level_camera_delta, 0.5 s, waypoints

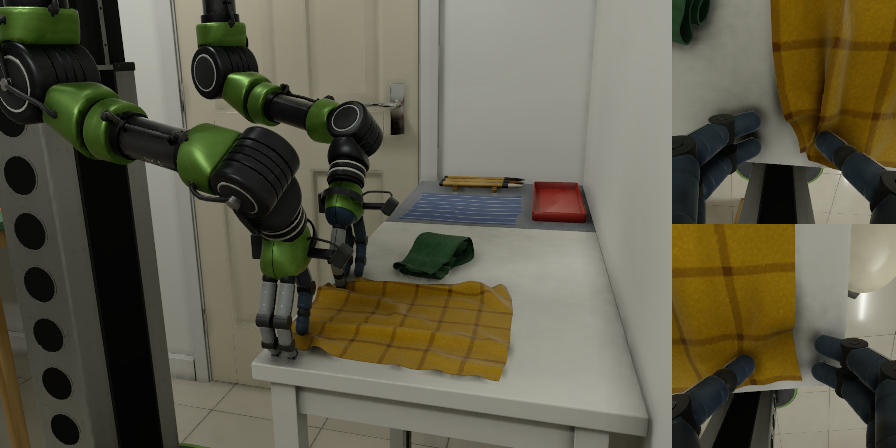R -67 337 700, 0 100 0, -31 0 -95, 45, tips 0 -32 145, 12 32 146, -12 29 146. L 6 337 921, 0 100 -1, -31 0 -95, 42, tips 0 33 145, 12 -26 146, -12 -25 146. Base. Camera 1154, -1 27 96, 100 4 0

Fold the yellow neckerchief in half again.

R529461481492450496484t500506499i500493500m500494499 L535463497503547495496t500495501i500500500m500498500 B500500500
